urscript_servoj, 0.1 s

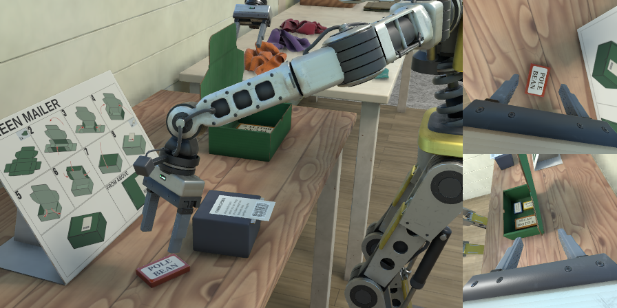R joints 83 34 -81 43 127 -87 -87, 582 -205 228, -6 70 -71, 100 7 -1, 69. L joints 84 78 -111 64 85 -54 54, 411 656 80, 15 27 -95, 88 -48 0, 79. Torso joints 434. Base. Camera -26 1405 612, 35 -85 -40, -93 -38 0
servoj([1.4522, 0.5971, -1.4056, 0.7501, 2.2128, -1.5224, -1.5098]) # right
rq_move(96) # right
servoj([1.4679, 1.3551, -1.9298, 1.1167, 1.4880, -0.9432, 0.9382]) # left
rq_move(73) # left
set_torso([0.434])
set_base([0.000, 0.000, 0.0000])

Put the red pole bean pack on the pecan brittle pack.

servoj([1.4052, 1.3226, -1.9376, 1.0776, 1.5171, -0.8818, 0.9388]) # left
rq_move(86) # left
